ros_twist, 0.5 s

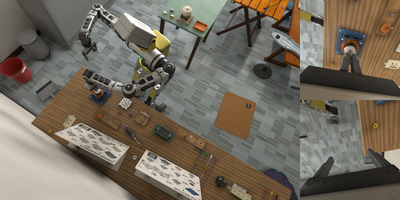R 306 -358 162, 0 0 -100, 97 26 0, 105. L 463 -103 139, 0 0 -100, 97 25 0, 8. Base. Camera 600 582 1394, -27 -25 -93, -72 69 3

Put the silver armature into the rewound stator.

right_twist: {linear: {x: 0.000, y: 0.000, z: 0.000}, angular: {x: 0.00, y: 0.00, z: 0.00}}
right_gripper: {position: 0.105}
left_twist: {linear: {x: 0.001, y: -0.001, z: -0.035}, angular: {x: 0.00, y: 0.00, z: 0.00}}
left_gripper: {position: 0.000}
cmd_vel: {linear: {x: 0.000, y: 0.000}, angular: {z: 0.000}}
